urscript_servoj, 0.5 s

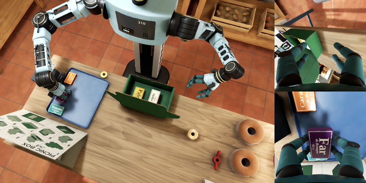R joints 70 57 -75 92 79 -88 -54, 504 -307 920, 0 0 -100, 5 100 0, 50, tips 18 -33 131, 19 34 131, -19 33 131, -19 -33 131. L joints -45 24 64 131 98 -101 -107, 247 376 970, 35 -57 -74, 25 82 -51, 67, tips 19 42 131, 19 -42 131, -19 -42 131, -19 42 131. Torso joints 720. Base. Camera 692 250 1960, -31 -15 -94, -35 94 -3
servoj([1.2249, 1.0015, -1.3159, 1.6064, 1.3862, -1.5317, -0.9340]) # right
rq_move(141) # right
set_thumb([0.018, -0.033, 0.131]) # right
set_index([0.019, 0.034, 0.131]) # right
set_middle([-0.019, 0.033, 0.131]) # right
set_ring([-0.019, -0.033, 0.131]) # right
servoj([-0.7787, 0.4242, 1.1172, 2.2889, 1.7111, -1.7580, -1.8751]) # left
rq_move(101) # left
set_thumb([0.019, 0.042, 0.131]) # left
set_index([0.019, -0.042, 0.131]) # left
set_middle([-0.019, -0.042, 0.131]) # left
set_ring([-0.019, 0.042, 0.131]) # left
set_torso([0.720])
set_base([0.000, 0.000, 0.0000])

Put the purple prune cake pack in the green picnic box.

servoj([1.3048, 0.9114, -1.3118, 1.9664, 1.4411, -1.6736, -0.5155]) # right
rq_move(175) # right
set_thumb([0.019, -0.023, 0.129]) # right
set_index([0.019, 0.019, 0.128]) # right
set_middle([-0.019, 0.018, 0.128]) # right
set_ring([-0.019, -0.018, 0.128]) # right
servoj([-0.7785, 0.4242, 1.1157, 2.2881, 1.7097, -1.7572, -1.8756]) # left
rq_move(100) # left
set_middle([-0.019, -0.043, 0.131]) # left
set_ring([-0.019, 0.041, 0.131]) # left
set_base([0.000, 0.000, 0.0001])
